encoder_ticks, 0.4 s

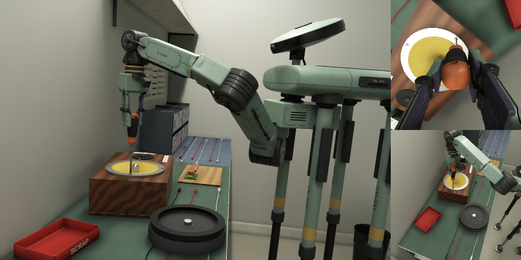R joints -58 124 73 85 56 106 -160, 699 46 318, 1 0 -100, 84 54 0, 31. Torso joints 612. Base. Camera 616 1116 462, -11 -98 -15, -99 10 7
1391,3459,2880,3013,2685,3260,230,31,612,0,0,2048

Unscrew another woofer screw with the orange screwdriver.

1397,3459,2877,3002,2686,3270,240,0,611,0,0,2048
